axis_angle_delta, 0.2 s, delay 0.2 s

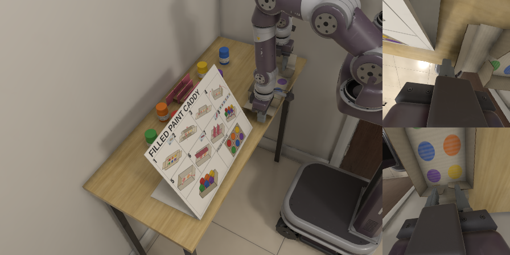R 414 -131 60, -2 0 -100, 100 7 -2, 41. L 359 154 34, 0 0 -100, 6 -100 0, 0. Base. Camera 59 952 969, 41 -51 -75, -84 -53 -10

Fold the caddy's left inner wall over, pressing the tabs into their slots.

right position: -0.1 0.0 -0.6; rotation: 0.28 0.93 -0.25 0.2; gripper: 4.3
left position: 0.1 -0.2 -0.1; rotation: 0.45 0.74 0.50 0.6
base: 0.0 0.0 0.0
